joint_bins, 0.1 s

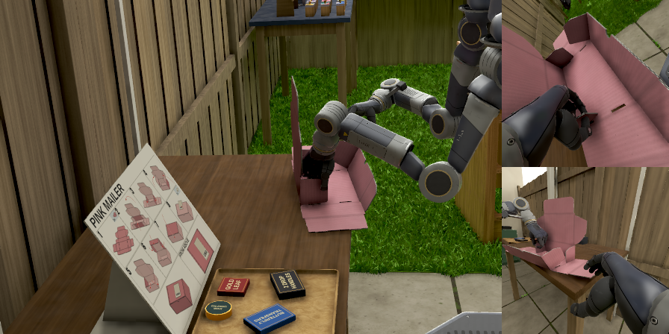R joints 41 22 17 72 69 -110 -57, 424 -326 831, 11 73 -67, 83 30 47, 75, tips 15 2 124, 21 91 125, 4 92 125, -13 93 121, -28 94 108. L joints 14 34 -32 83 36 -90 -55, 516 92 813, 10 21 -97, -26 95 18, 0, tips 16 -37 106, 19 -52 106, 7 -45 58, -10 -43 56, -22 -42 51. Torso joints 544. Base. Camera 391 1927 1595, 16 -92 -36, -99 -14 -7

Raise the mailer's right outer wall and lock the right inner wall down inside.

138 129 123 122 124 122 127 199 128 128 128 128 128 128 128 128 128 128 128 128 128 128 128 129 128 127 129 129 126 126 0 128 128 128 128 128 128 128 128 128 128 128 128 128 128 128 128 128 128 128
